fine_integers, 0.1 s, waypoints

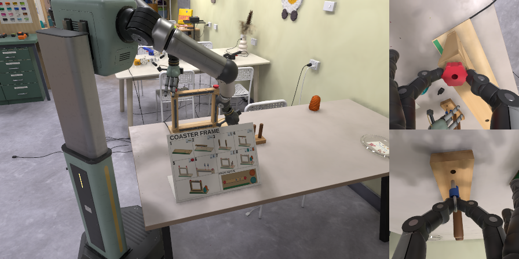R 570 -449 834, 38 -32 -87, 65 76 0, 0, tips 0 -5 145, 23 81 144, 0 5 146, -23 78 145. L 467 -69 1042, 1 1 -100, 96 29 1, 26, tips 0 23 145, 23 -80 145, 0 -21 146, -23 -89 140. Base. Camera -698 -935 1594, 74 46 -49, 53 -85 1
57018,-44929,83379,9143,24777,-2376,0,0,-523,14459,2303,8121,14403,0,477,14563,-2303,7796,14518,46690,-6900,104174,-18738,-25164,-241,2588,0,2297,14457,2303,-7979,14457,0,-2061,14600,-2303,-8853,14037,0,0,0

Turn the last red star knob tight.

57027,-44867,83350,9134,24778,-2397,0,0,270,14065,2303,8084,14422,0,-528,14062,-2303,7812,14477,46709,-6798,104192,-27954,-14294,-352,1175,0,1143,14076,2303,-8005,14440,0,-369,14008,-2303,-8850,14055,41,17,1
